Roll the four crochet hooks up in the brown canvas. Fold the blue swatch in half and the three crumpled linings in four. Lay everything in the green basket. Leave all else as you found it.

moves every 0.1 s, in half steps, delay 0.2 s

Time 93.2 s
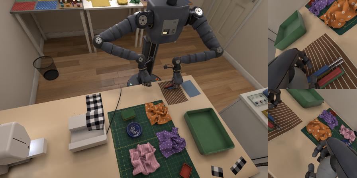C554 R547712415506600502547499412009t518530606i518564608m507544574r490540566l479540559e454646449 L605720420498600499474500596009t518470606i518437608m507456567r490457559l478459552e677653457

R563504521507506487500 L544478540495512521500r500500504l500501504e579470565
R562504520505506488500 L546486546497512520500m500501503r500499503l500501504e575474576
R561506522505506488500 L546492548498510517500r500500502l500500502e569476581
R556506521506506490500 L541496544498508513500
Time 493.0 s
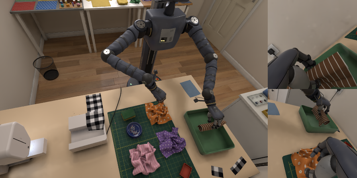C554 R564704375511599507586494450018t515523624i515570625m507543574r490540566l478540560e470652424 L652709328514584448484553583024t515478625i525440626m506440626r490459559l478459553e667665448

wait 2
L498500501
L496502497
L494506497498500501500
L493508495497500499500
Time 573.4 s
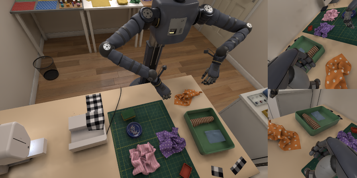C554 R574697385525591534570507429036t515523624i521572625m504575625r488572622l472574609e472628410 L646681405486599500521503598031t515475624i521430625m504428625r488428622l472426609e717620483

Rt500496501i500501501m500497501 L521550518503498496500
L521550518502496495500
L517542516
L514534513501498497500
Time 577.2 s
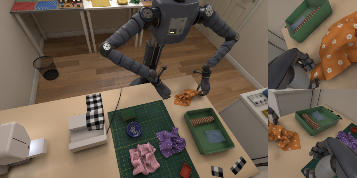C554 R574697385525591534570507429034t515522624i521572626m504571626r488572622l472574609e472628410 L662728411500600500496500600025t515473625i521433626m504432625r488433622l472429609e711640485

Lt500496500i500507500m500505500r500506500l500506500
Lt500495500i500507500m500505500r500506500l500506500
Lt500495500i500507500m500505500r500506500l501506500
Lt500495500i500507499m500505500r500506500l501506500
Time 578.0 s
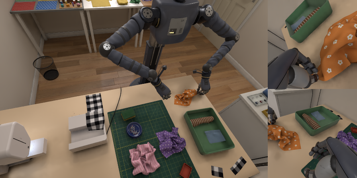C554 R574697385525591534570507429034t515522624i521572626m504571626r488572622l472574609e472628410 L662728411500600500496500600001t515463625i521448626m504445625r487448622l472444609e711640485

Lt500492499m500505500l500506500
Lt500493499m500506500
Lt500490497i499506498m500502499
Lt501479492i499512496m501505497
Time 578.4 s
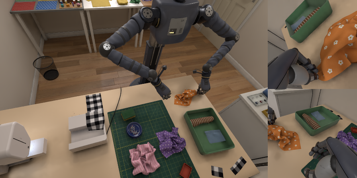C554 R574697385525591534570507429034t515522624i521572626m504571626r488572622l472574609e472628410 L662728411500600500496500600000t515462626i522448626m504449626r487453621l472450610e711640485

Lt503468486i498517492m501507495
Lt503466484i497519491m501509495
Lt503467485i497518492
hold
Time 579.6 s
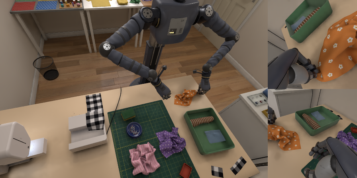C554 R574697385525591534570507429034t515522624i521572626m504571626r488572622l472574609e472628410 L662728410500600500496500600000t513457625i522449626m504447626r487453621l472451610e711640485

hold
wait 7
L500496500
L500490500
L500482500
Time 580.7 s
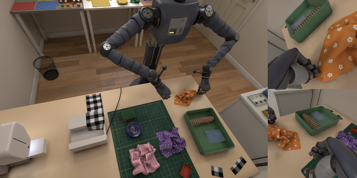C554 R574697385525591534570507429034t515522624i521572626m504571626r488572622l472574609e472628410 L662727411500600500496500600000t513457625i522449626m504447626r487453621l472451610e711640485

L500476500
L498470501
L500466500
L500462500
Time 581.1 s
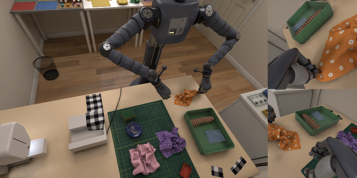C554 R574697385525591534570507429034t515522624i521572626m504571626r488572622l472574609e472628410 L662723411500600500496500600000t513457625i522450626m504447626r487453621l472451610e712638486

L500462500499502503500
L496464497500504504500t506470486
L494464497500504504500
L490466494500506504500
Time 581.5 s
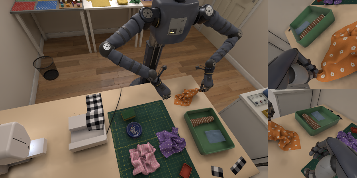C554 R574697385525591534570507429034t515522624i521572626m504571626r488572622l472574609e472628410 L661715410498600500497500600000t513456625i522450626m504447626r487453621l472451610e714633487

L487466493500506504500e505480493
L485468492500506504500
L482470491500504504500
L480472492500504504500
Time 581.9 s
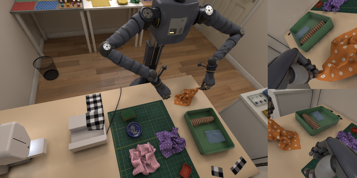C554 R574697385525591534570507429034t515522624i521572626m504571626r488572622l472574609e472628410 L658707409495600500501500600000t512456625i522450626m504447627r487453621l472451610e715630486

L479472491500506504500
L481476490
L484480490501504502500
L487486493
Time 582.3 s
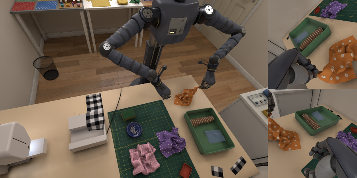C554 R574697385525591534570507429034t515522624i521572626m504571626r488572622l472574609e472628410 L654702407493600500504500600000t512456625i522450626m504447627r487453621l472451610e715628484

L491490496499502503500
hold
hold
hold
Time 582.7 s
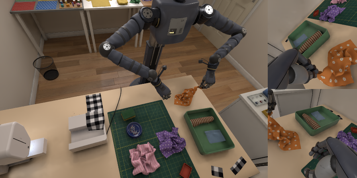C554 R574697385525591534570507429034t515522624i521572626m504571626r488572622l472574609e472628410 L652699406491600500506500600000t512456625i522450626m504447627r487453621l472451610e715628483

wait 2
L500496500
L497490499
L494482497
L491476496501502502500
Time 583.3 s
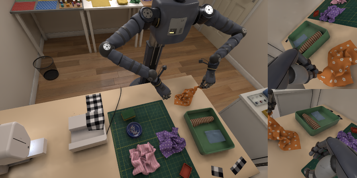C554 R574697385525591534570507429034t515522624i521572626m504571626r488572622l472574609e472628410 L652699406491600500506500600000t512456625i522450626m504447627r487453621l472451610e715628483

L490470494501504502500
L490466494
L487464493499502503500
L487464493
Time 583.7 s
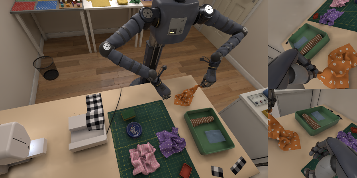C554 R574697385525591534570507429034t515522624i521572626m504571626r488572622l472574609e472628410 L650692405491600501508500600000t512456625i522450626m504447627r487453621l472451610e715626482

L490462494501504502500
L488462495501504502500
L489464492501502502500e502482487
L487464493501502502500
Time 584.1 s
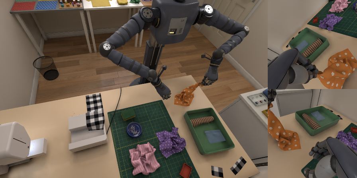C554 R574697385525591534570507429034t515522624i521572626m504571626r488572622l472574609e472628410 L647684403489599501510500600000t512456625i522450625m504447627r487453621l472451610e716624480

L487464493499504503500
L488464495
L490468494501502502500
L491474496501502502500
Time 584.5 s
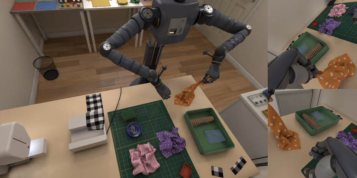C554 R574697385525591534570507429034t515522624i521572626m504571626r488572622l472574609e472628410 L645677402487599501512500599000t512456625i522450625m504447627r487453621l472451610e716621478

L494480497
L496486497
hold
hold
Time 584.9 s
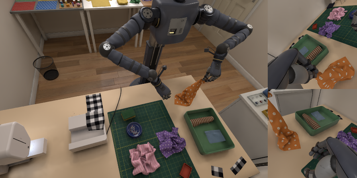C554 R574697385525591534570507429034t515522624i521572626m504571626r488572622l472574609e472628410 L643672401487599502512500599000t512456625i522450625m504447627r487453621l472451610e716619476

L500500500
hold
hold
hold
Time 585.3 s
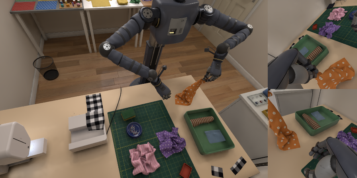C554 R574697385525591534570507429034t515522624i521572626m504571626r488572622l472574609e472628410 L643672401487599502512500599000t512456625i522450625m504447627r487453621l472451610e716619476

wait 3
L497494499
L497490499499502503500
L495482498
L494476497
L490470494497502504500
L489466492
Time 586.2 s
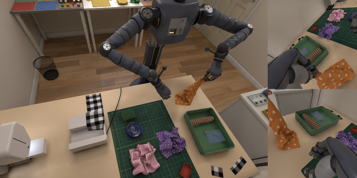C554 R574697385525591534570507429034t515522624i521572626m504571626r488572622l472574609e472628410 L642669401486599501513501599000t512456625i522450625m504447627r487453621l472451610e716618475

L488464495497502504500
L488462495
L490462494497502504500
L487464493497502504500e499482489
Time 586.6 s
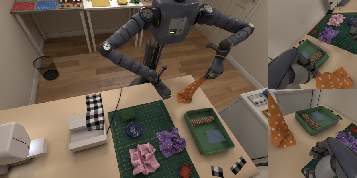C554 R574697385525591534570507429034t515522624i521572626m504571626r488572622l472574609e472628410 L640662399483599500515503599000t512456625i522451625m504447627r487453621l472451610e715616474

L487464493497502504500
L488464495496502502500
L490464494496502502500
L490464494497502504500
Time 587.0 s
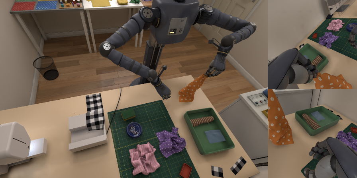C554 R574697385525591534570507429034t515522624i521572626m504571626r488572622l472574609e472628410 L637654398481598498516505599000t512456625i522451625m504447627r487453621l472451610e715613472

L490468494497502504500
L491472496
L494480497499502503500
L496488497
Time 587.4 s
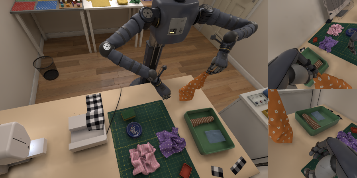C554 R574697385525591534570507429034t515522624i521572626m504571626r488572622l472574609e472628410 L635647397479598496517507598000t512456625i522451625m504447627r487453621l472451610e715611470

L497494499
hold
hold
hold
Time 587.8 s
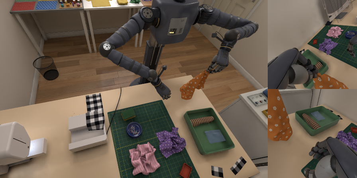C554 R574697385525591534570507429034t515522624i521572626m504571626r488572622l472574609e472628410 L634644396478598496518508598000t512456625i522451625m504447627r487453621l472451610e714610469

hold
hold
hold
hold
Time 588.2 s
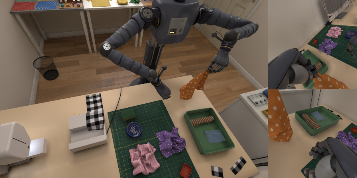C554 R574697385525591534570507429034t515522624i521572626m504571626r488572622l472574609e472628410 L634644396478598496518508598000t512456625i522451625m504447627r487453621l472451610e714610469

hold
hold
hold
hold
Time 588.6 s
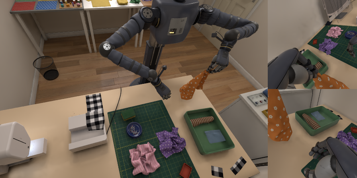C554 R574697385525591534570507429034t515522624i521572626m504571626r488572622l472574609e472628410 L634644396478598496518508598000t512456625i522451625m504447627r487453621l472451610e714610469

L500500500499504498500
L500498500500508496500
L500498500502514495500
L499500498501520493500
L499500498501526493500
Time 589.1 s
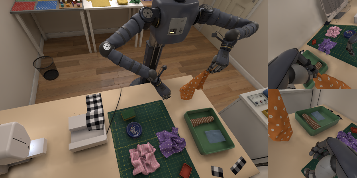C554 R574697385525591534570507429034t515522624i521572626m504571626r488572622l472574609e472628410 L634644396481598498524507597000t512456625i522451625m504446627r487453621l472451610e714610469

L497500499502530490500
L497498499501530488500
L497498499501530488500
L497498499502532490500
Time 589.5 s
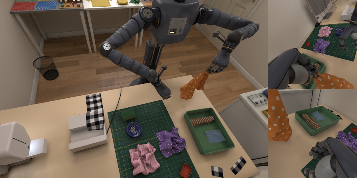C554 R574697385525591534570507429034t515522624i521572626m504571626r488572622l472574609e472628410 L634644396488599502544504590000t512456625i522451625m504446627r487453621l472451610e713609466

L498500501503532489500e493490483
L498500501503530489500
L498500501501530488500
L497500499501532488500
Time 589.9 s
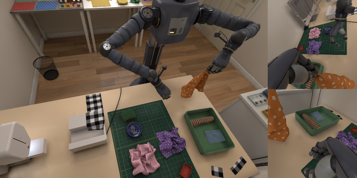C554 R574697385525591534570507429034t515522624i521572626m504571626r488572622l472574609e472627410 L634644396497600505563498577000t512455624i522451625m504445627r487453621l472451610e712608463

L499500498503532489500
L497500499503530489500
L498500501502530490500
L498500501500532491500
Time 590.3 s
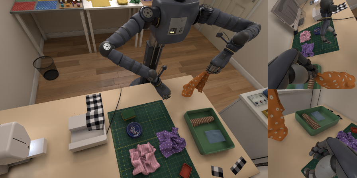C554 R574697385525591534570507429034t515522624i521572626m504571626r488572622l472574609e472628410 L634644396506600506579491561000t512455624i522451625m504445627r487453621l472451610e710607458

L498500501500532491500
L498500501503532492500
L498498501503532492500
L498500501501532493500
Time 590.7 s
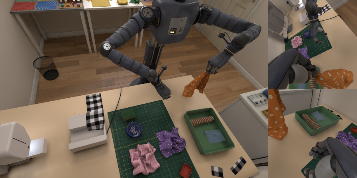C554 R574697385525591534570507429034t515522624i521572626m504571626r488572622l472574609e472628410 L634644396514599505590485540000t511455624i522451625m504445627r487453621l472451610e707607454

L498500501501532493500e487492480
L498500501503532492500
L498498501502532490500
L498500501501532493500
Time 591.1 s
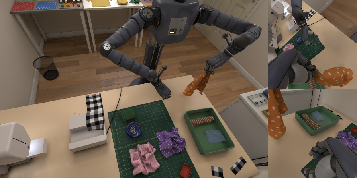C554 R574697385525591534570507429034t515522624i521572626m504571626r488572622l472574609e472628410 L634644396521598501596480517000t511455624i522451625m504444627r487453621l472451610e704606449

L499500503501532493500
L499500503503532492500
L500500500503530492500
L498500501501528493500
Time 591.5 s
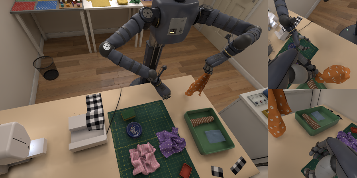C554 R574697385525591534570507429034t515522624i521572626m504571626r488572622l472574609e472628410 L634644396526596497596474494000t511454624i521452625m504444627r487453621l472451610e701606445

L498500501501524493500
L501500502502516495500
L501500502501510497500
L500500500500506500500
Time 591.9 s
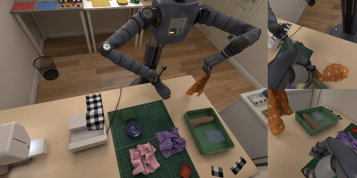C554 R574697385525591534570507429034t515522624i521572626m504571626r488572622l472574609e472628410 L634644396530595493592469477000t511454624i521452625m504444627r487453621l472451610e698605442

hold
L500500500
hold
hold
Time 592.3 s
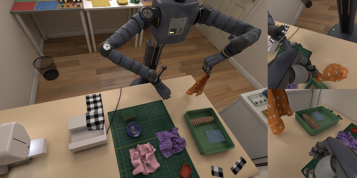C554 R574697385525591534570507429034t515522624i521572626m504571626r488572622l472574609e472628410 L634644396530595492592469475000t511454624i521452625m504444627r487453621l472451610e698605442

hold
hold
hold
hold
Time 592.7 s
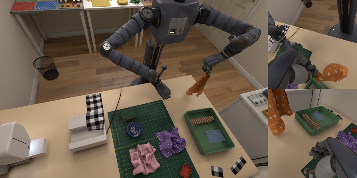C554 R574697385525591534570507429034t515522624i521572626m504571626r488572622l472574609e472628410 L634644396530595492592469475000t511454624i521452625m504444627r487453621l472451610e698605442

hold
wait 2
R504500500502500499500t500497500i500503500m500503500r500503500l500503500 L501500502499504498500
R506500499504502498500 L499500503499508498500
R510498497507506496500 L500500504499512498500
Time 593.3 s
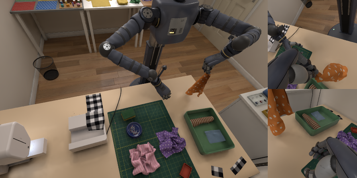C554 R574697385525591534570507429034t515522624i521572626m504571626r488572622l472574609e472628410 L634644396530595492592469475000t511454624i521452625m504444627r487453621l472451610e698605442

R513498495509508495500 L501498506499516498500e500496500
R517498493511510494500 L500498509499522498500
R521500493514512493500 L500500509497524499500
R521500493514514493500 L500502509497526499500
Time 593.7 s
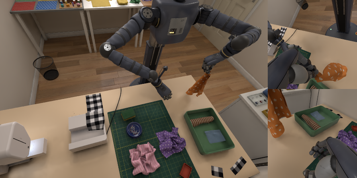C554 R577697385529588537567509426039t515520624i521574626m504574626r488575622l472577609e474629409 L634644397530595488588468466000t511455624i521452625m504444627r487453621l472451610e698605441

R521498493514514493500 L500500509499526498500
R521498493514512493500 L500500509499526498500
R521500493513512491500 L500500509498526496500
R521498493511514492500 L500500509498526496500e498494496
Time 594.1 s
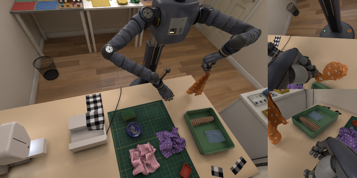C554 R582696383538582543560514421040t515520624i521574626m504574626r488575622l472577609e476631407 L634644399528594481580466450000t511454624i521453625m504444628r487453621l472451610e697605441

R521498493512514494500 L500500509499524498500e497492499
R521500493514512493500 L503500510499524498500
R520500494514512493500 L503498510499526498500
R520498494514514493500 L502498508496526497500
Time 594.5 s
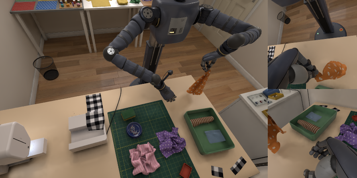C554 R587696382547575547553519417040t515520624i521574626m504574626r488575622l472577609e479634406 L634645400525593475569464437000t511454624i521453625m504444628r487453621l472451610e697605440

R521498493514514493500 L500500509496526497500
R522498495511512492500 L500500509499526498500
R521500493511512492500 L502500508499526498500
R521502493514512493500 L502500508499524498500
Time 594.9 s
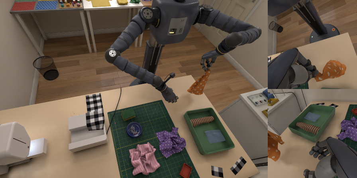C554 R592695381556567550546525415040t515520624i521574626m504574626r488575622l472577609e481636406 L634644402521592468554462425000t510454624i521454624m504444628r487453621l472451610e697605440

R521500496514512493500 L502500508498524496500
R518498495512512494500 L502500508499522498500
R516498496509510495500 L501500506499518498500
R512500498507508496500 L500500504499514498500t507475487
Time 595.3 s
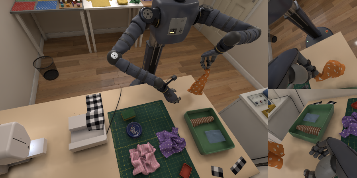C554 R597695380564558551540531414040t515520624i521574626m504574626r488575622l472577609e484639405 L634644403517592464539460417000t511453624i521457623m504443628r487453621l472451610e697605440

R508500498 L500500504499510498500
R502500499502502499500
Lt507476488
hold
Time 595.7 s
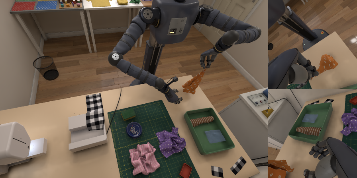C554 R599695379567555550537534413040t515520624i521574626m504574626r488575622l472577609e485640405 L634644404514591462531459414000t511451623i521457623m503443628r487453621l472451610e696605440

R500500500
hold
hold
hold
